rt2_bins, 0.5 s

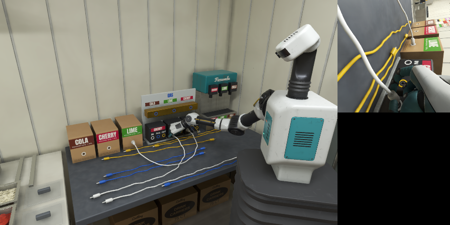R 542 -603 45, 40 -51 -76, 78 62 0, 2, tips 16 34 106, 24 58 108, 7 45 62, -10 44 56, -22 42 51. Base. Camera 297 786 753, 18 -92 -35, -98 -19 0

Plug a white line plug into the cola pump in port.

0 126 130 128 128 128 128 255 129 128 128 127 128 128 128 128 128 128 128 128 128 128 128 128 128 128
